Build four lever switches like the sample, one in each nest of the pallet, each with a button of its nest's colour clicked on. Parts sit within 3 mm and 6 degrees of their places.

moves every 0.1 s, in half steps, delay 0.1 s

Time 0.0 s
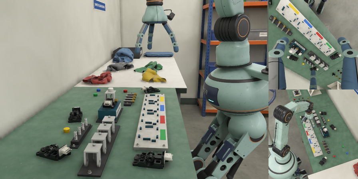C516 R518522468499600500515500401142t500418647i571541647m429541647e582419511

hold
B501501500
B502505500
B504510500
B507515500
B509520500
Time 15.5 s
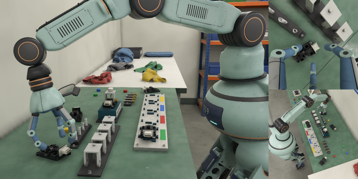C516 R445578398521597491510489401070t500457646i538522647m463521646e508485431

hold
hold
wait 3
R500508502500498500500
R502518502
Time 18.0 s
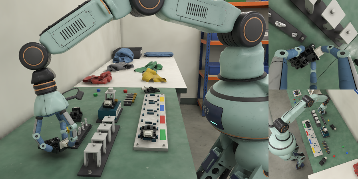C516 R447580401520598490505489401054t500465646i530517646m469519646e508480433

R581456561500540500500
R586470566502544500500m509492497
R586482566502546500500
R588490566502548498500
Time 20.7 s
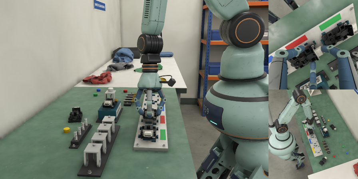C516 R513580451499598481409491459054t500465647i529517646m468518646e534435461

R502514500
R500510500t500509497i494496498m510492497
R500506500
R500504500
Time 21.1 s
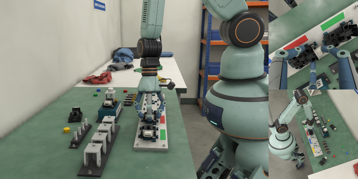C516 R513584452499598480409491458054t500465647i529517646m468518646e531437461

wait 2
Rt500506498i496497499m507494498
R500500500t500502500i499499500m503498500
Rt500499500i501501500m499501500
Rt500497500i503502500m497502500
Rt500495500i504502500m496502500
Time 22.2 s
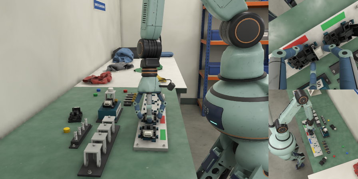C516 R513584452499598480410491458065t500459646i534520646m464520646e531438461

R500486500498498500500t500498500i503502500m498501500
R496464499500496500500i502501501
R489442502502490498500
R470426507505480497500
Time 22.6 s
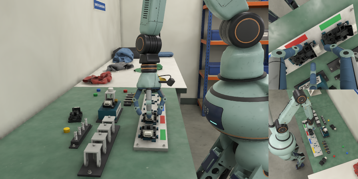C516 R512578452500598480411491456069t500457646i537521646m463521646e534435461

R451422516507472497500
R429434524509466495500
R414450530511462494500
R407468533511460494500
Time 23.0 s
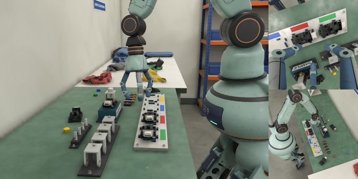C516 R500563456506599486422496438070t500457646i537521647m463521646e544428460

R403480532511458498500
R403488532513454498500
R401494532514454500500
R401500530514454500500
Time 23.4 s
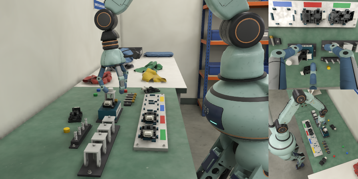C516 R480559463512599498446505416070t500457646i537521647m463521646e535434461

R405506530514454502500
R405512532513454504500
R405516532511456504500
R405528530511458506500
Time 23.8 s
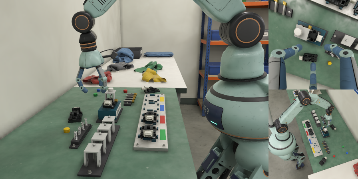C516 R459560470509599512477513404070t500457646i537521647m463521646e524444460

R412540529511462506500
R425552525509466506500
R440562520507472507500
R461560514505478507500
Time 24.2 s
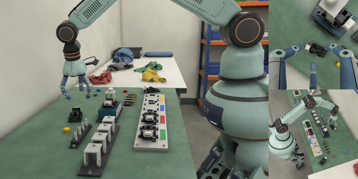C516 R441569476502598520503520402070t500457646i537521647m463521646e514459461

R483550505503486505500
R494532501502492502500
R498518500
hold
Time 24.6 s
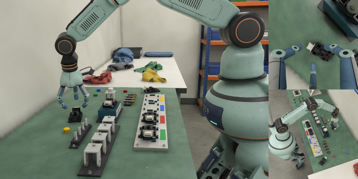C516 R436578477498597523512523403070t500457646i537521647m463521646e509467461

R502502500500500502500
hold
hold
hold
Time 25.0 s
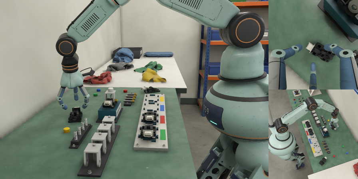C516 R436578478497597522512523403070t500457646i537521647m463521646e509467461

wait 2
R500510500
R502520502
R502526502
R500528500
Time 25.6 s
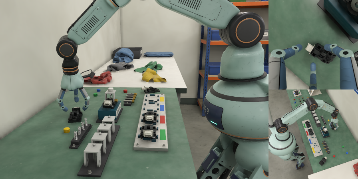C516 R437581478497597522512523403070t500457646i537521647m463521646e509468461

R500526500
R500522500t500506500i495497500m505498500
R500514500t500512500i489494500m510495500
R500508500t500512500i489494500m510494500
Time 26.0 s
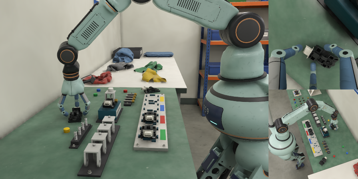C516 R437586478497597522512523403066t500460646i535520647m464520646e507471461

R500504500t500501500i498499499m501499500
Rt500502499i495497498m504498499
Rt500506497i491495496m509496497
Rt500508498i489494497m511494497
hold
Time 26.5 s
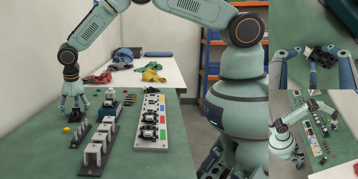C516 R437587478497597522512523403055t500465646i531517646m469518646e507472461

Rm510495497
hold
R500494500
R500486500500502500500
R502464500500512500500
R506442503500524500500
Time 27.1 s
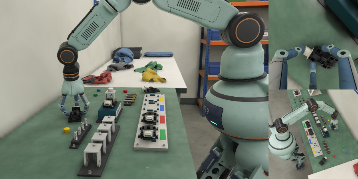C516 R437586478497597522512523403054t500466646i531517646m469517646e507471461

R517426507500540500500
R528422513500552500500
R539424519500562498500
R550434525498566498500
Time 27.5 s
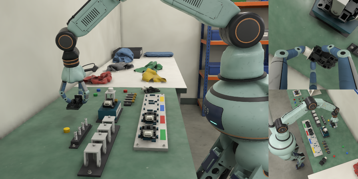C516 R440571479503597522485522404054t500466646i531517646m469517646e511463462

R558448528498570500500
R564462529500572500500i489495497m511497497
R568470532500574498500
R568476532500574498500
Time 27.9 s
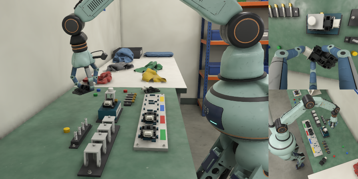C516 R453560485513598517439521424054t500466646i531517646m469517646e518452466

R568484532498574500500
R568488532498576500500
R568492532500576498500
R569494532500576498500
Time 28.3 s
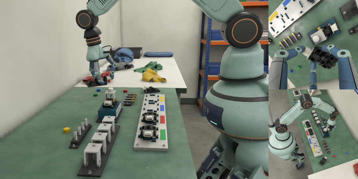C516 R468556492519598507407520468054t500466646i531517646m469518646e525445472

R568498532500576500500
R569500532500578500500
R569502532500576500500
R571504533500576500500t500506498i488496497
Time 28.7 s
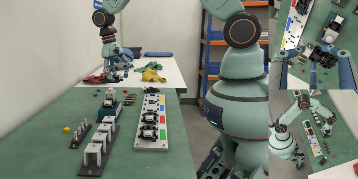C516 R483555499520598495405520524054t500466646i531517646m469518646e532438477

R569508532500574500500
R571514533500574498500
R571518533502572498500
R571524533502570500500
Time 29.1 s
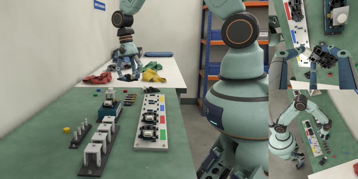C516 R498557506513598485433520571054t500467646i531518646m469518646e540433482

R570534530502568500500
R568546530500566498500
R555558524500560498500
R541564519502550500500
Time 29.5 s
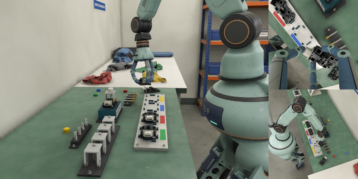C516 R513565512504598481477520595054t500467646i531518646m469518646e545432489

R527558511502538500500
R513546504502526498500
R506530501502514498500
R500514500500506500500
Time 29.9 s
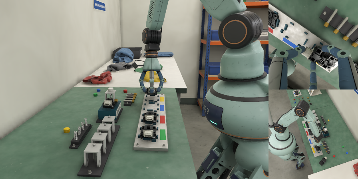C516 R519577515499598481507519598054t500467646i531518646m469518646e542438497

hold
R500500500
hold
hold
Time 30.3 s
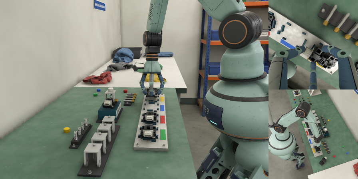C516 R519579515498598481510519598054t500467646i531518646m469518646e541439498

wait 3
R500508502502500500500
R501516504504502501500
R502520502t500505499i488496497m512496497
R500518500502500500500
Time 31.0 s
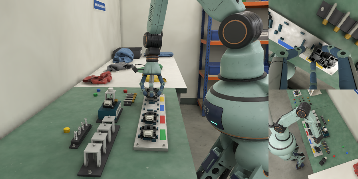C516 R519581516498598482511518598054t500467646i531518646m469518646e541440498

R500514500
R500510500
R500508500
hold
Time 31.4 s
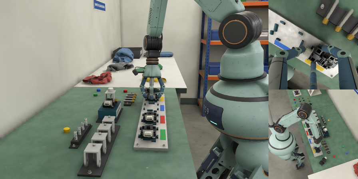C516 R519584516498598483510517598054t500467646i531518646m469518646e539442500

R500502500
hold
Rt500504499
hold
Rt500503499i491497498m509497498
Rt500501500i497499500m503499500
R500500500t500499500i501501500m499501500
Rt500497500i503502500m497502500
Rt500495500i504503500m496503500
Rt500493500i505503500m495503500
Ri503502500m497501500
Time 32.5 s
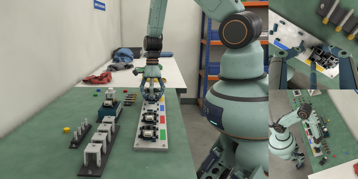C516 R519584516498598483510517598060t500464646i533520647m466520646e539442500

R500498500
R500494500
R500486500t500498500i501500500m499501500
R499468504500504500500t500499501
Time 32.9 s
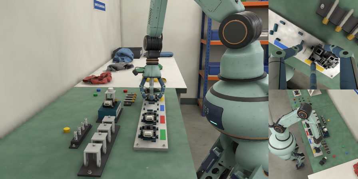C516 R519584516498598483510517598068t500458646i536521647m463521646e539442500

R498450512500512500500
R499446530498524500500
R497448554498534502500
R494462572498544502500
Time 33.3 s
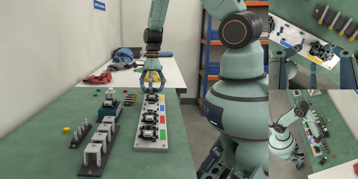C516 R519575519496598483520518596070t500457647i537521646m463522646e545436497

R491476584498552500500
R493490588498556500500
R492498590498558502500
R493504586498556502500
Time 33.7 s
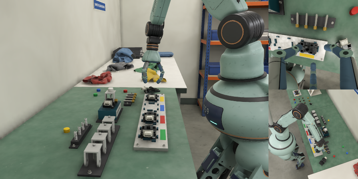C516 R517569536489598484553520582070t500457647i537521646m463522646e549436503

R493510586498556502500
R494522580500550502500
R496530570500540502500
R496536548500530500500
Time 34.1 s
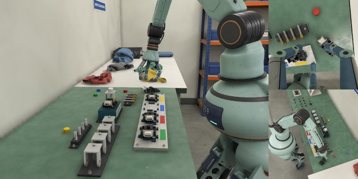C516 R516571555482598487581522554070t500457647i537521646m463522646e550442513

R497534528502520500500
R498524512502510500500
R499512504
R500506500
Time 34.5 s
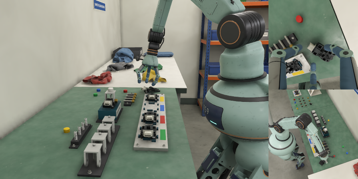C516 R515578562480597490589522541070t500457647i537521646m463522646e549448518

hold
hold
hold
hold
R500500500500502500500
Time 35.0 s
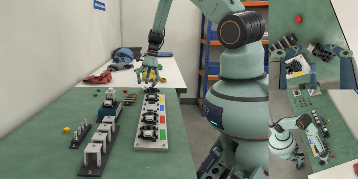C516 R515578562480597491589522541070t500457647i537521646m463522646e549449519

hold
hold
R502510500
R504520501
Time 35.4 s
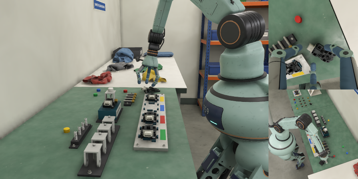C516 R515578562480597491589522540070t500457647i537521646m463522646e549449519

R504526501
R502528500
R500526500
R500520500t500506500i495497500m505497500
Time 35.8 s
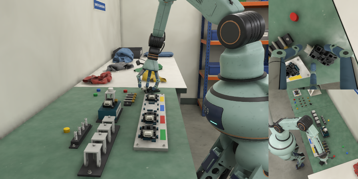C516 R516584562480597490589522540070t500457647i537521646m463522646e548452521

R500514500t500512500i490494500m510494500
R500510498t500513500i490494500
Rt500506500i495497500m509495500
Rm502499499
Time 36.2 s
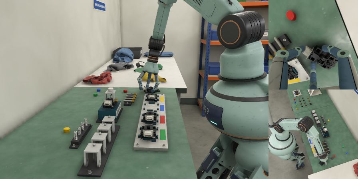C516 R515587562480597491589522540056t500465648i531518647m468518647e547454522

Rt500506498i493496498m506496498
Rt500510496i488494496m510494496
R500502500i487494496m512493497
Rm511494497
hold
R500496500
R500486498
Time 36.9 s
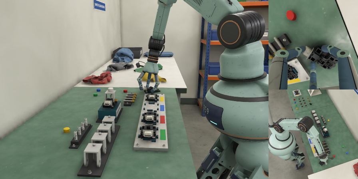C516 R515587562480597491589522540054t500466646i531517646m469518646e547454522

R501464494500494500500
R501444484500488500500
R499436459500482500500
R500438433500474500500m512494496
